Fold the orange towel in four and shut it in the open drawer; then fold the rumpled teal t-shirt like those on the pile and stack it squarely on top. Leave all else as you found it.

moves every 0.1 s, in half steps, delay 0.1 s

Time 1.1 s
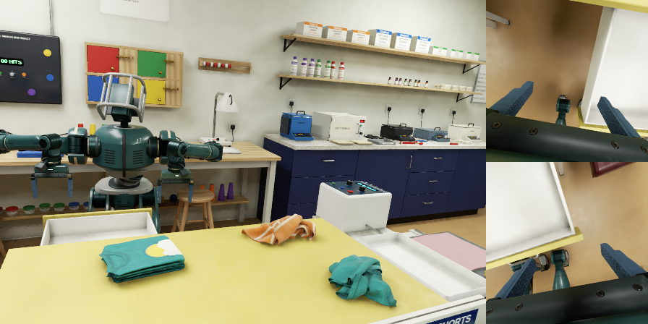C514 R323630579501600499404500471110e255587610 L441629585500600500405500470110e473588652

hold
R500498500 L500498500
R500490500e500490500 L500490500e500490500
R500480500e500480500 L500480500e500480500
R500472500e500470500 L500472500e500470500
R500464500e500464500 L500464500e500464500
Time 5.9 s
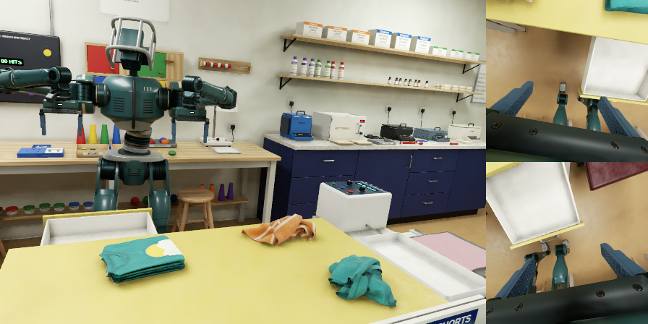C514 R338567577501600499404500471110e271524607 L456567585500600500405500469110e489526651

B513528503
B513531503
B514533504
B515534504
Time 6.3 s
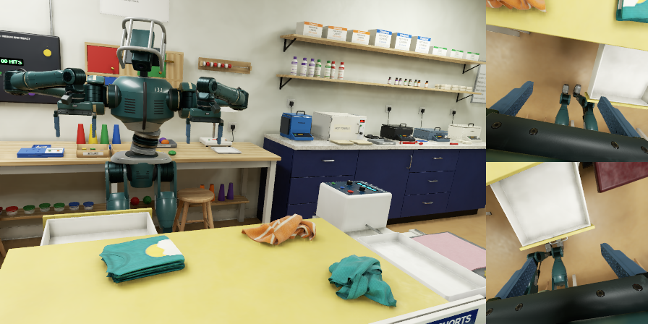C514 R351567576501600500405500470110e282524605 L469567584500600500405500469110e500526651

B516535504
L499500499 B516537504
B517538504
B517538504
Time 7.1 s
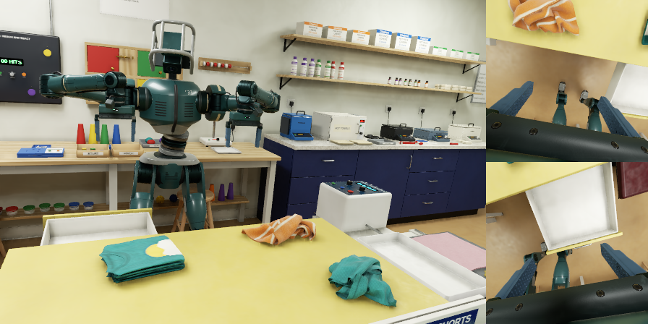C514 R392567572501600499405500467110e325524598 L509567583500600500406500466110e541526650

B517539505
B517539504
B517538504
B516537504
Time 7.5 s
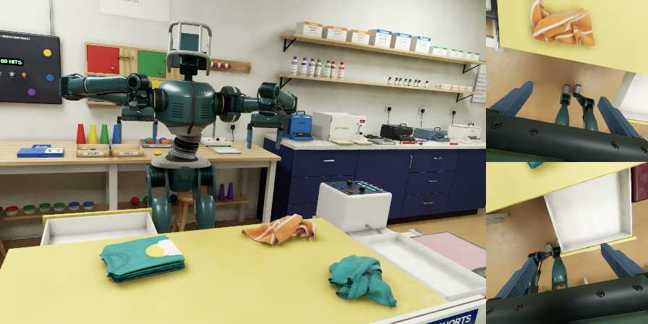C514 R412567570501600499406500466110e345524596 L529566583500600500406500465110e560526651

B516535504
B515534503
B515533503
B514531504
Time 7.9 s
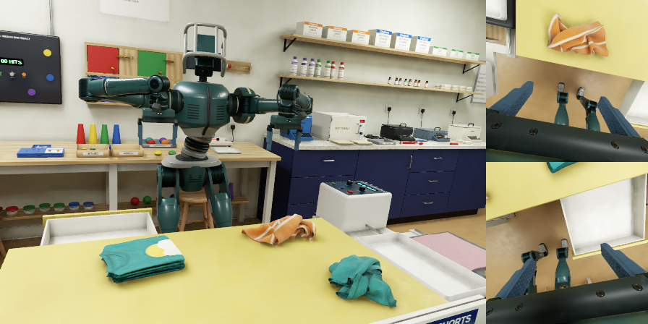C514 R430567568501600500406500465110e362524594 L547567582500600500407500464110e577526651

B513529504
B512527503
B511525502
B510522502
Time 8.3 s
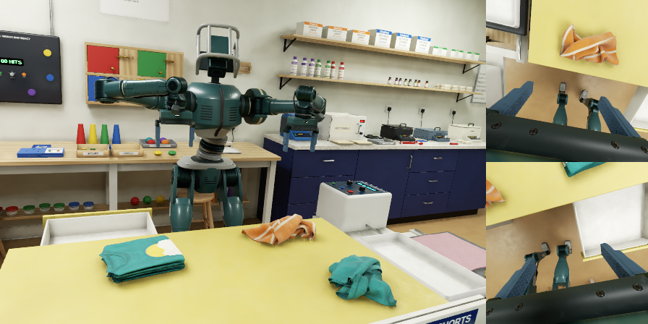C514 R445567567501600499407500464110e376524592 L562567583500600500407500463110e590526651

B508519502
B507517502
B506515502
B505512501
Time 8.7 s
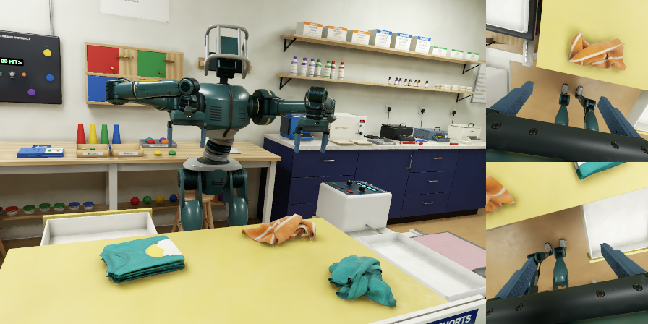C514 R455567567501600500407500463110e385524591 L572567583500600500407500462110e599526652

B504508501
B503505501
hold
hold
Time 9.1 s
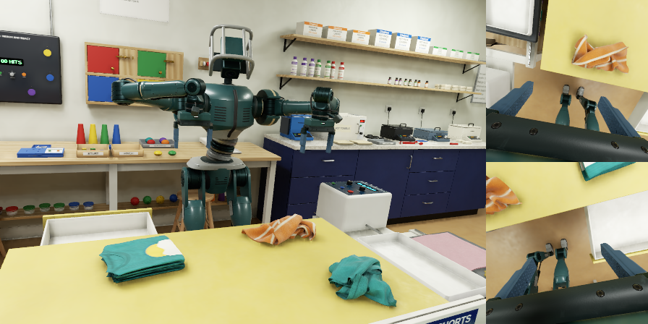C514 R459567567501600500407500463110e388524591 L576567583500600500408500462110e602526652

hold
B502500500
B509499500
B521497500
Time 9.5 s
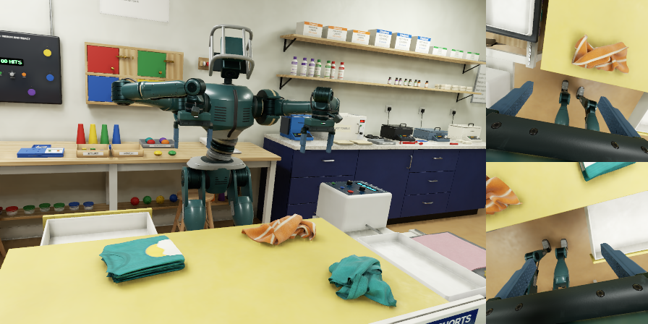C514 R459567566501600499407500463110e388524589 L576566583500600500408500462110e602526651

B534495500
B545493500
B554491500
B560490500
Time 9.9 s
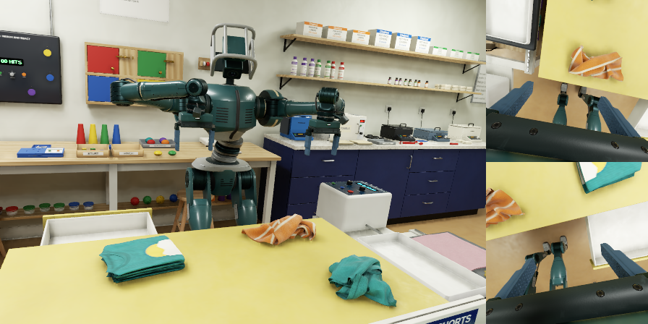C514 R463567551501600499407500463110e392524571 L579566567500600500408500462110e606526633

B562490500
B561491500
B557491500
B550492500
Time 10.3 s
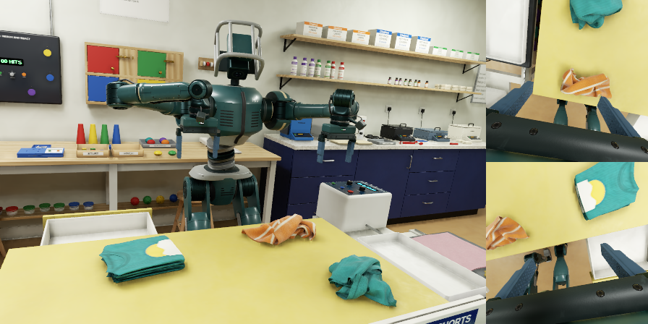C514 R469567524501600500407500463110e399524545 L586567540500600500408500462110e612526606

B542493500
B530495500
B517498500
hold
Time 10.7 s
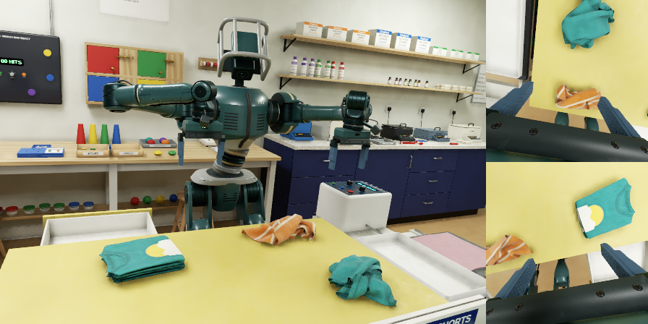C514 R473568507501600500407500463110e402524531 L589567523500600501408500462110e615526592

hold
hold
hold
hold
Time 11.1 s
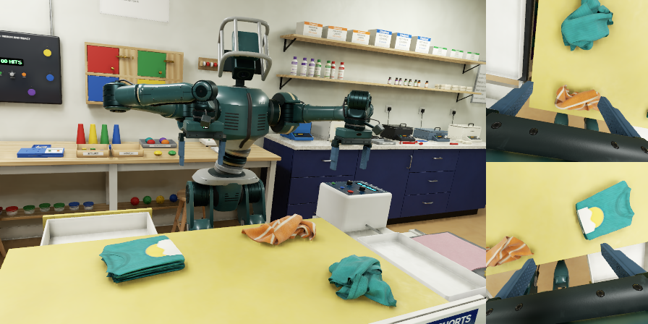C514 R473567508501600499407500463110e402524532 L589566524500600500407500462110e616526593

hold
hold
R502508507499494499500 L492508503500506500500
R505518515499488499493 L479518505500512500492
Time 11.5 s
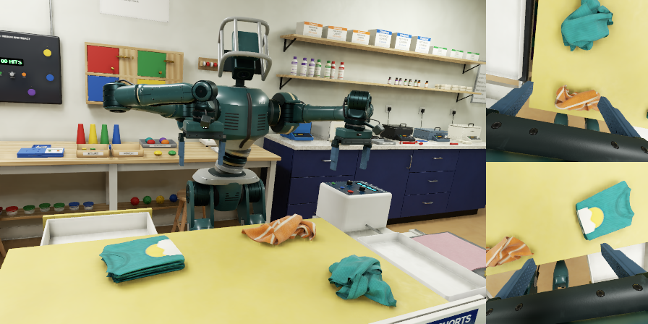C514 R473567508501600499407500463110e402524532 L589567524500600500407500462110e616526593

R509530531497480497500 L463532509500520500500
R512540542496472493490 L451544511500528500489
R515548548494466492500 L442552514500532500500
R515552551494464492494 L440554517500534500494
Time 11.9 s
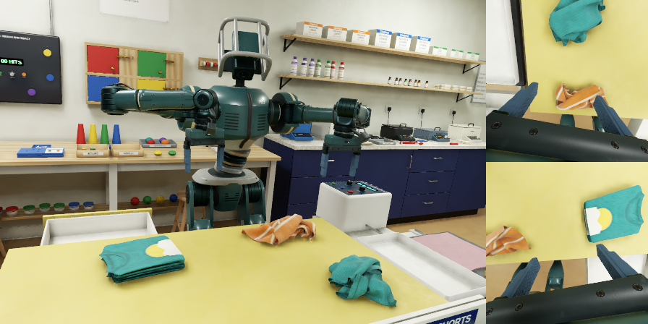C514 R475576516505600496417502444097e399528533 L579576526500600500402500482095e615530591

R517552552496466493500 L440554517500536500500
R517552552496466493494 L439554514500536500493
R517550552494464492500 L439554514500536500500
R517550552494464492494 L438556516500536500493
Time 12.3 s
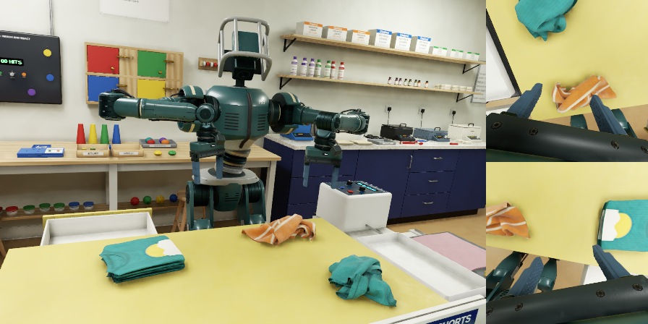C514 R479588527512599494435503424085e397533534 L566588530500600500400500509082e613536588

R517550552494464492500 L438554516500534500500
R517552552496466493494e503516497 L438554516500534500493
R517552552496466493500 L438554516500536500500
R515548548496466493495 L441554515500534500494
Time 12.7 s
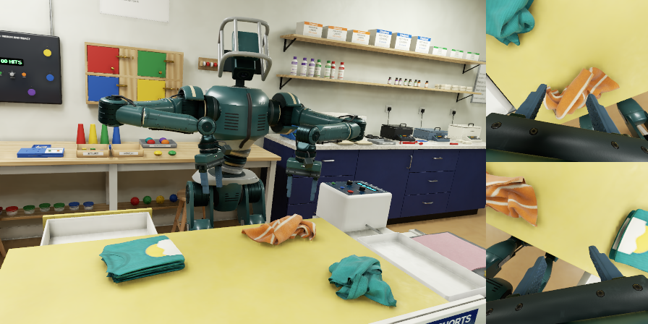C514 R482598537518598494454503411073e397536534 L554599533500600500405500532068e609540584

R511530529497478494500 L442552514500532500500
L447548513500530500500
L468528508499518501500
L490508504499506501500
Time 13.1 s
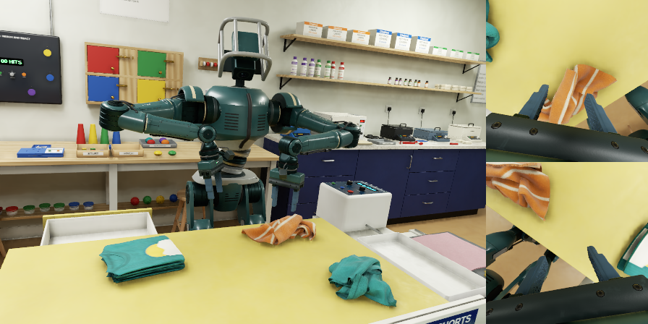C514 R484603543522597495467502406068e398539533 L541609536500600500416500554062e603547579

R500500500
hold
L499506499500500500488
L494532500500498500500
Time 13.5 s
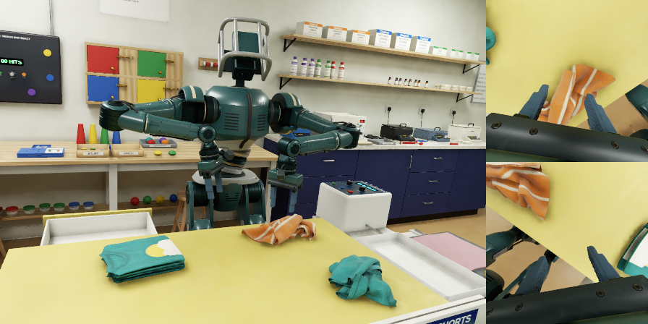C514 R484603543522597495467502406068e398539533 L541609536500600500416500554062e603547579

L490560502503496500482
L487574502
L486570500500498500500
L492544500
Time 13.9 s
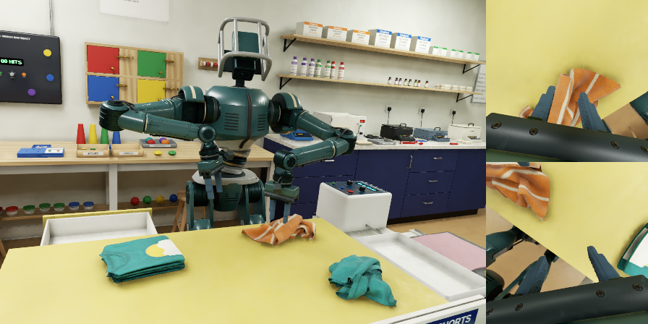C514 R484603543522598495466502406068e398539533 L539624536500600501415500552040e599554578

hold
L500500500
hold
L500502500500498500497
L500514500
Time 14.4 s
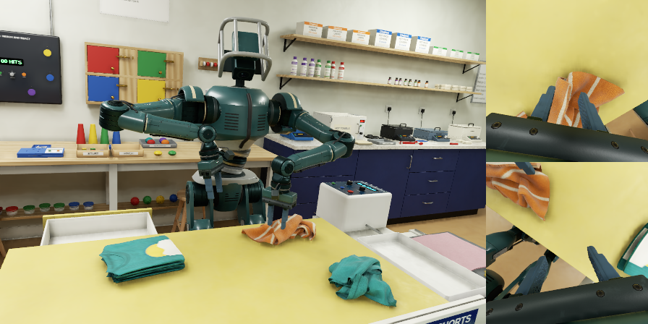C514 R484603543522598495466502406068e398539533 L538626536500600500415500552040e599555578

L500528500499500501500
L499534499
L500532500
L499520501
